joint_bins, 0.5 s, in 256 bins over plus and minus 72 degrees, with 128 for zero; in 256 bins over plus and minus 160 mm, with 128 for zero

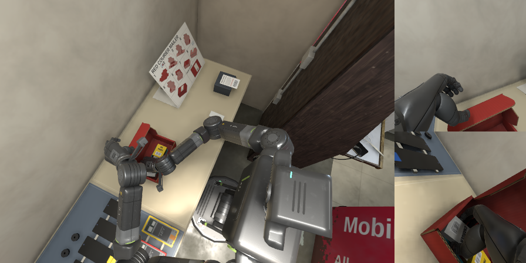R joints 50 14 -68 94 19 -81 45, 489 17 890, 5 -13 -99, 94 35 0, 47, tips 16 16 124, 21 78 125, 4 79 125, -13 78 122, -27 76 109. L joints 75 24 -59 102 40 -76 74, 562 0 1158, 23 -42 -88, -97 -4 -23, 46, tips 15 -17 125, 21 -77 126, 4 -78 126, -13 -78 121, -27 -81 109. Torso joints 362. Base. Camera 207 99 1873, 14 -36 -92, -91 -41 2

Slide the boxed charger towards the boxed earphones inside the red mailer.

128 128 130 129 127 124 132 87 128 128 128 128 128 128 128 128 128 128 128 128 128 128 128 128 128 128 128 128 128 128 122 128 128 128 128 128 128 128 128 128 128 128 128 128 128 128 128 128 128 128
